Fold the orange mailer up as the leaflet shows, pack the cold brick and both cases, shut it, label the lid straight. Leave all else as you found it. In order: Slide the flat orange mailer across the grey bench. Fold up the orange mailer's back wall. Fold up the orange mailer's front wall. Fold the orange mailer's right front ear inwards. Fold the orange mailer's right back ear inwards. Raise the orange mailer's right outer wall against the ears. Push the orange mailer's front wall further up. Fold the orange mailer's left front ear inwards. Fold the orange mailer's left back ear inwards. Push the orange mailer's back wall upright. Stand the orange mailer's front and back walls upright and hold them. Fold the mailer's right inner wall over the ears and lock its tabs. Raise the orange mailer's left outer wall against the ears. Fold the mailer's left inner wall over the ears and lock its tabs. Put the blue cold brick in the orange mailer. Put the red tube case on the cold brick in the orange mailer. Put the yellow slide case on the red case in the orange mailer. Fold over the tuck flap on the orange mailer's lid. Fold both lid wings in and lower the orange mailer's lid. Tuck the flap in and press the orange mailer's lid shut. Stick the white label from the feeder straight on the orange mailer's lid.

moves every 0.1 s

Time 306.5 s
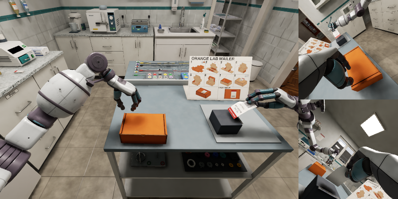C538 R624606381417549528450414502000t522554652i529570654m506569654e637606273 L472614381500600500400500502030t521467653i529417654m506417654e387600302 E500538

R464499493500512501500t500509497i500494498m500496498
R459497492501515501500t500510496i500493497m500495498e493539451
R453499491501517502500t500512496i500491497e488541447
R448499490501519502500e486539445
R444498490501520502500i500492497e483536446
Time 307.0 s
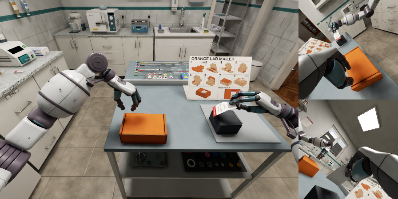C538 R601605378428548550453413516000t522554652i530570654m506569654e634625247 L472614382500600500400500502030t521467653i529417654m506417654e387600302 E500538

R441498489501521502500m500494498e481533449
R441499489502521502500m500494497e480528453
R442499490502520501500
R443499491502520501500
R453499492502517501500
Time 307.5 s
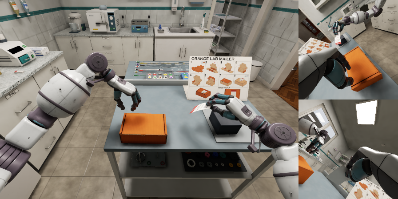C538 R574605375448547572462413530000t522555652i530570654m505569654e627636225 L472614382500600500400500502030t521467653i529417654m506417654e387600302 E500538

R470499494502510501500
R484499496501505501500
R488500498500504501500e510492497
R489500499500504500500t499506498i499495498m501497499e515488498
R488500499500504500500t499507497i499494498e520482501
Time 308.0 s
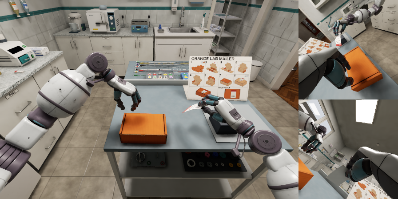C538 R564605373458546578467412534000t522554652i530570654m506569654e631633220 L472614381500600500400500502030t521467653i529417654m506417654e387600302 E500538

R488500498500504500500t499506497e526475503
R487499496501503500500t499507497m500496498
R486499496502503500500t499509497i500493498e490510498
R486500498501504500500t499507497i500495498m500497498e466532495
R484500498500505500500e447544494
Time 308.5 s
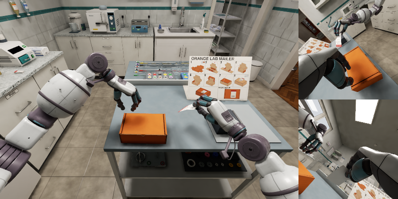C538 R557605372464545582469412535000t522554652i530570654m506569654e631633220 L472614382500600500400500502030t521467653i529417654m506417654e387600302 E500538

R482500498500506500500t499507498e438546494
R480500498500507500500e436541495
R481500498500507500500e440533496
R481500497501507500500e445527496
R479501497501508500500e442525496
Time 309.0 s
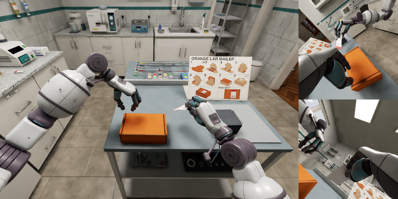C538 R547605371474544586474411538000t522554652i530570654m506569654e600652217 L472614381500600500400500502030t521467653i529417654m506417654e387600302 E500538

R471500497501509500500e428525495
R465500496500511500500e415522493
R461501495500512499500t499508497i500493498m501496499e411516490
R459502495501513499500t499507497i500494498e407509487
R458501495501514499500t498506497e403502484
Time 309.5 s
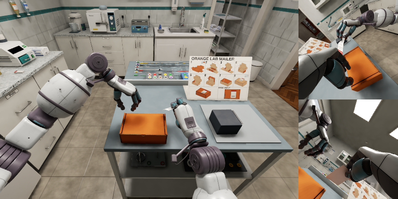C538 R529606369493544590483411542000t522554652i530570654m506569654e558662213 L472614382500600500400500502030t521467653i529417654m506417654e387600302 E500538

R458501495501515499500m500496498e403493482
R460501495501514499500e408485480
R461502495501513499500i500495498e412478479
R464502496501512499500e419473481
R471501498500509499500e445478487
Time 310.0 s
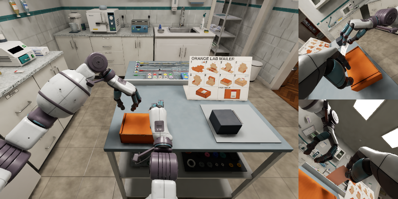C538 R510607367515542589492410544000t522554652i530570653m506568654e510653203 L473614381500600500400500502030t521467653i529417654m506417654e388600302 E500538

R479501498500506499500e476488493
R484502498500505500500t499508497e496497497
R484502498500505500500t499507498e502501499
R483501499500505499500e503502501
R483501499500505499500e499500501
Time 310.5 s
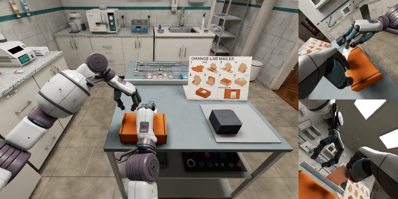C538 R501607366524542587496410544000t522554652i530570653m506569654e503650201 L472614381500600500400500502030t521467653i529417654m506417654e387600302 E500538

R485501499501505500500e497498501
R492500499501503500500e498499500
Rt499508497i500494498
hold
R500500500t498506497i499495498
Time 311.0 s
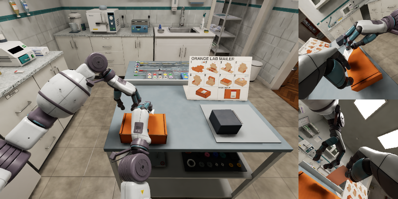C538 R498607366527541587497410544000t522554652i530570654m506569654e502650201 L472614381500600500400500502030t521467653i529417654m506417654e387600302 E500538

Rt498506498e504502502
Re517508506
Re529513511
Re534515514
Re535514516
